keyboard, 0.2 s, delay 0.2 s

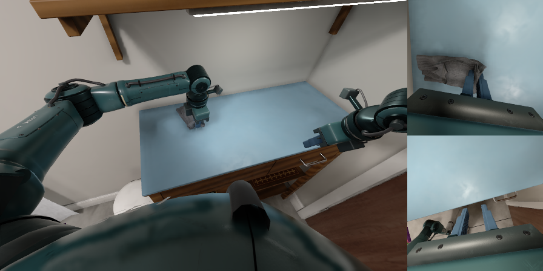R 330 369 284, -8 92 37, 98 0 22, 30. L -26 437 435, -5 99 15, 35 16 -92, 8. Base. Head 12 50. Camera 614, 0 76 65, 100 0 0

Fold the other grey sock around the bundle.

L> d10 r3 s21 x3
